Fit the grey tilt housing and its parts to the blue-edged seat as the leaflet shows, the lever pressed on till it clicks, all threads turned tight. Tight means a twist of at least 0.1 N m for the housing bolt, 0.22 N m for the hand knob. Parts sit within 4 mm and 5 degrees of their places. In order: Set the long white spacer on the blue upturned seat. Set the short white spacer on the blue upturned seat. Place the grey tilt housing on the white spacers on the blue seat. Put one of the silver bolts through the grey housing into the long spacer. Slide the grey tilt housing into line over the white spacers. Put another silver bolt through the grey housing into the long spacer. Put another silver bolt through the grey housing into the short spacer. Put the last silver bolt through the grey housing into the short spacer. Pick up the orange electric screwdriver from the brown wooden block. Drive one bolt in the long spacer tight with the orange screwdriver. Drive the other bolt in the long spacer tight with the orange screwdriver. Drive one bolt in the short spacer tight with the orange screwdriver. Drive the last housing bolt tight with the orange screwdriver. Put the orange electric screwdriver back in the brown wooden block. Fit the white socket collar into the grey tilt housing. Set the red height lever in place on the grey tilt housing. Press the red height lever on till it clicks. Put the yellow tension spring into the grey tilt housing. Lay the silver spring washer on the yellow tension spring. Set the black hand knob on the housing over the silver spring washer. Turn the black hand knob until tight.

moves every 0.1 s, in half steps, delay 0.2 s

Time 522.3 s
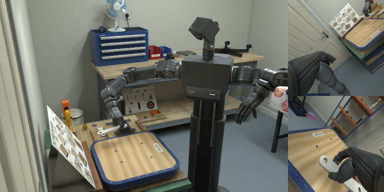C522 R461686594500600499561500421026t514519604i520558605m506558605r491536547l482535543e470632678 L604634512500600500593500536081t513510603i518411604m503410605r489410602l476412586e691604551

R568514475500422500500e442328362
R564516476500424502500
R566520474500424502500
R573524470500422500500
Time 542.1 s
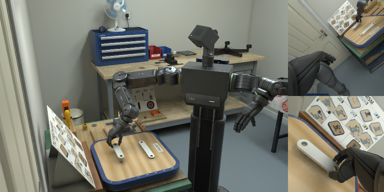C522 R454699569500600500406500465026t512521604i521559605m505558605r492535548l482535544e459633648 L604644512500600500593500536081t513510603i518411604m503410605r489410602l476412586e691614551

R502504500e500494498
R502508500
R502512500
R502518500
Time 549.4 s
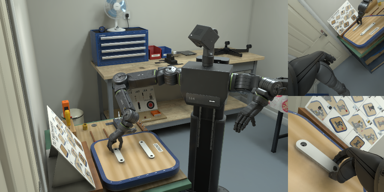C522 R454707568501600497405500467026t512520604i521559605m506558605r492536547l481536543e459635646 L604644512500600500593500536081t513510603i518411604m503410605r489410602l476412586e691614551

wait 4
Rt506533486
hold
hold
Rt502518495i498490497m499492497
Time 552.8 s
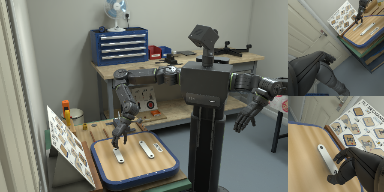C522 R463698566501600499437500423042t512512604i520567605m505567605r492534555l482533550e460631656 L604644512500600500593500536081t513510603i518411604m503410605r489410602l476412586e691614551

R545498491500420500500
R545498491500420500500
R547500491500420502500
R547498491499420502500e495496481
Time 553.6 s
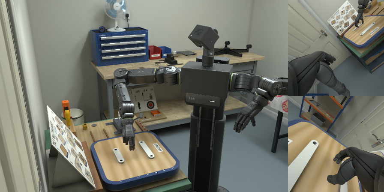C522 R478697562500600500522500402042t512512604i520567605m505567605r492534555l482533550e460630653 L604644512500600500593500536081t513510603i518411604m503410605r489410602l476412586e691614550

R547498491498420500500
R547498491499420502500
R547498491498420500500
R547498491498418500500
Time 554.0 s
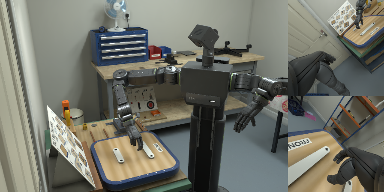C522 R485698560499600499562500422042t512512604i520567605m505567605r492534555l482533550e459631646 L604644512500600500593500536081t513510603i518411604m503410605r489410602l476412586e691614551

R547498491498418500500e503512429
R547498491498418500500e506510424
R545498491498420500500e510508421
R545498491498420500500
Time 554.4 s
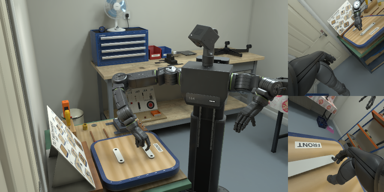C522 R493697558499600498591500458042t512512604i520567605m505567605r492534555l482533550e459634635 L604644512500600500593500536081t513510603i518411604m503410605r489410602l476412586e691614551

R545498491498420500500
R545498491498420500500
R547498491498420500500e524494414
R547498491498420500500e529474407
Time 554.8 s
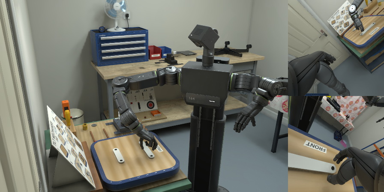C522 R500697557500600497600500502042t512512604i520567605m505567605r492534555l482533550e461636623 L604644512500600500593500536081t513510603i518411604m503410605r489410602l476412586e691614551

R545498491498420500500e533456406
R543498492500422500500e539450406
R541498492500426500500e545452407
R535498493500434500500e544454419
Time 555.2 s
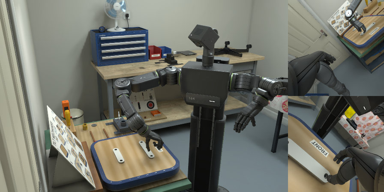C522 R508697555502600496589500546042t512512604i520567605m505567605r492534555l482533550e466630608 L604644512500600500593500536081t513510603i518411604m503410605r489410602l476412586e691614551

R528498495498448500500e539464439
R518498498498466500500e529474458
Re517486475
hold
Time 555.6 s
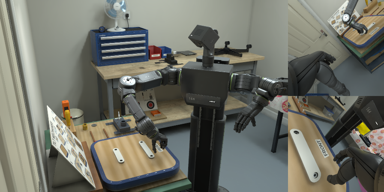C522 R513697553503600497567500574042t512512604i520567605m505567605r492534555l482533550e472624597 L604644511500600500593500536081t513510603i518411604m503410605r489410602l476412586e691614551

hold
hold
hold
B499500499
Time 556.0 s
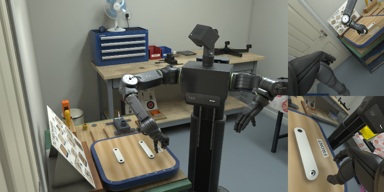C522 R514697553503600497564500577042t512512604i520567605m505567605r492534555l482533550e473623596 L604644512500600500593500536081t513510603i518411604m503410605r489410602l476412586e691614551

B492497493
B479493481
B464488467
B452484456
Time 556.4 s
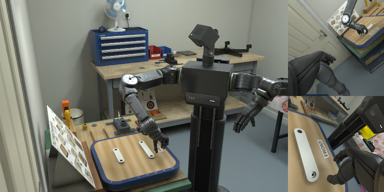C522 R513698557503600497565500576042t512512604i520567605m505567605r492534555l482533550e472623602 L602645513500600501594499534081t513510603i518411604m503410605r489410602l476412586e690614552

B445482449
B443481447
B446482450
B454485458
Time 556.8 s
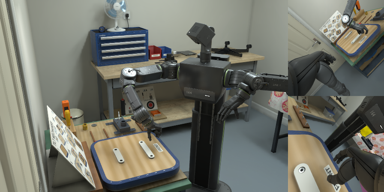C522 R506697593503600496575501566042t512512604i520567605m505567605r492534555l482533550e472623642 L587643538500600500598500520081t513510603i518411604m503410605r489410602l476412586e681614562

B467489468
B482494482
B495494491
B504486488
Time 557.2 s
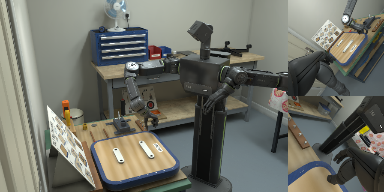C522 R504697617503600495581501558042t512512604i520567605m505567605r492534555l482533550e475623668 L580643555500600500599500511081t513510603i518411604m503410605r489410602l476412586e674614569

B508472475
R491502506500500498500 B511458462
R489500515 B512447453
B513441449
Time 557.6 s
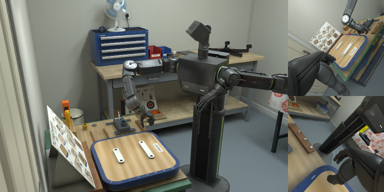C522 R491697626502600497585500553042t512512604i520567605m505567605r492534555l482533550e465623681 L563644558500600501600500505081t513510603i518411604m503410605r489410602l476412586e657613568

B513440449
B513446453
B511456461
B508469472
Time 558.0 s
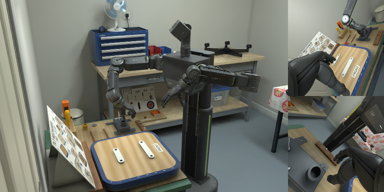C522 R462697655502600495592500540042t512512604i520567605m505567605r492534555l482533550e445623711 L523644578501600500600499490081t513510603i518411604m503410605r489410602l476412586e620614573

B504484485
hold
hold
hold
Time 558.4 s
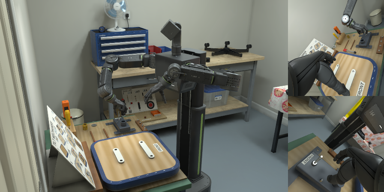C522 R453697666502600495594500535042t512512604i520567605m505567605r492534555l482533550e439623723 L510643586501600500599499485081t513510603i518411604m503410605r489410602l476412586e607614575

hold
hold
hold
hold
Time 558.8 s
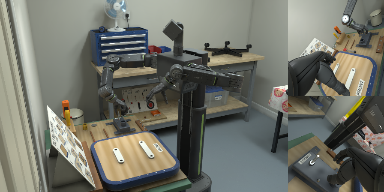C522 R454697665502600496594500535042t512512604i520567605m505567605r492534555l482533550e440623723 L511644584500600500599500485081t513510603i518411604m503410605r489410602l476412586e607614575

hold
hold
hold
hold
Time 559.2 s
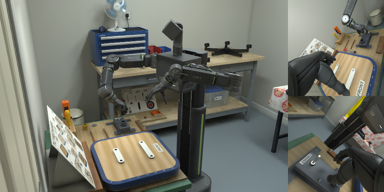C522 R454697665502600496594500535042t512512604i520567605m505567605r492534555l482533550e439623723 L511644585500600500599500485081t513510603i518411604m503410605r489410602l476412586e607614575

R499498504t500496500i500504500m500504500
R499498506t500490500i500510500m500510500e501490496
R499498506t500485500i500515500m500515500e501486496
R499498506t500483499i500517499m500517500e501486496
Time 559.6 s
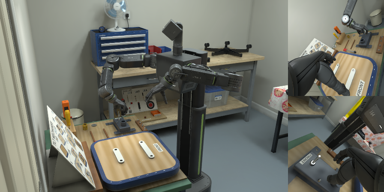C522 R454697665502600496594500535049t512509604i520570606m505570605r492534555l482533550e439623723 L511644585500600500599500485081t513510603i518411604m503410605r489410602l476412586e607614575

R499498504t501486499i500513499m500514500e501490496
Ri500508499
hold
hold
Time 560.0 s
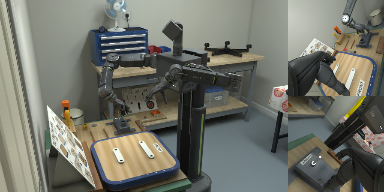C522 R454697666502600495594500535081t513491604i520589604m505588605r492534555l482533550e440621722 L511644585500600500599500485081t513510603i518411604m503410605r489410602l476412586e607614575

hold
R501508504
R503518503500498500500
R503536505
R503550505
R501564504
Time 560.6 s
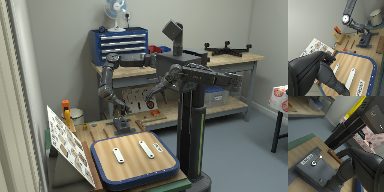C522 R454699666502600496593500536081t513490603i520589604m505589605r492534555l482533550e440622722 L511644585500600500599500485081t513510603i518411604m503410605r489410602l476412586e607614575

R501570504e505538476
R500568502
R500560502
R500544502
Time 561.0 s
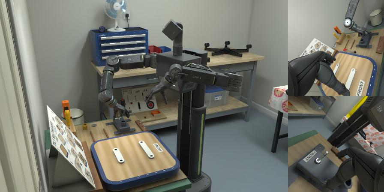C522 R454709666502600496593499536081t513490603i520589604m505589605r492534555l482533550e440628719 L511644585500600500599500485081t513510603i518411604m503410605r489410602l476412586e607613575

R501528504
hold
hold
R500500502
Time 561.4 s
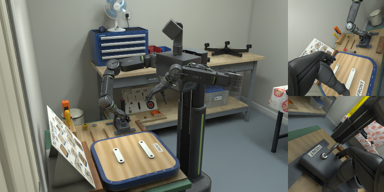C522 R454716666502600496593500536081t513490603i520589604m505589605r492534555l482533550e441632718 L511644585500600500599500485081t513510603i518411604m503410605r489410602l476412586e607613575

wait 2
Rt500504501i500495501m500495500
hold
Rt499506501i500495501
Rt499506500i500495500m500495500
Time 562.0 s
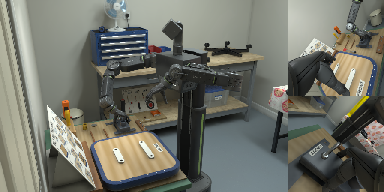C522 R454716666502600496593500536081t513493604i520585605m505586605r492534555l482533550e441632718 L511644585500600500599500485081t513510603i518411604m503410605r489410602l476412586e607613575

Rt499505500i500495500m500495500
Rt500499500i500501500m500495500
Rt500501500i500501500m500499500
Rt501522501i500489501m500491500r500500499l501500499
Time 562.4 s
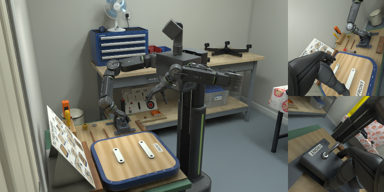C522 R454716666502600496593500536075t513495604i520584605m505581605r492534555l482533550e441632718 L511644585500600500599500485081t513510603i518411604m503410605r489410602l476412586e607613575

Rt502543496i499477501m500481498r500500497l501500498
Rt504556487i498471499m499472495
Rl501500498
Rt504554486i498471499m499472495r500500498l501500498
R502496501t504553486r500500498
R502488501r500500498l500500498
